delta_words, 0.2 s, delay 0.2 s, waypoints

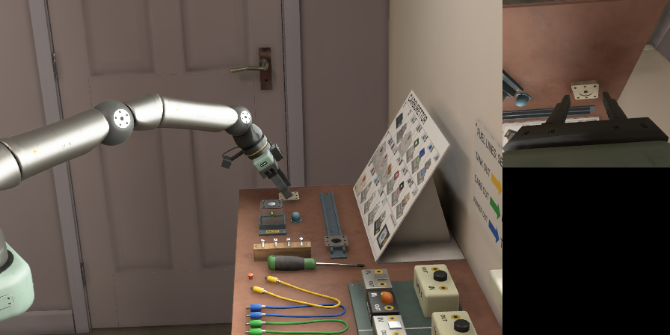R 48 814 1996, 53 85 2, -2 0 100, 61. Base. Camera 845, -2 35 94, 100 5 0

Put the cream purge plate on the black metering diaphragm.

R down 14 tipleft 1 B500500500
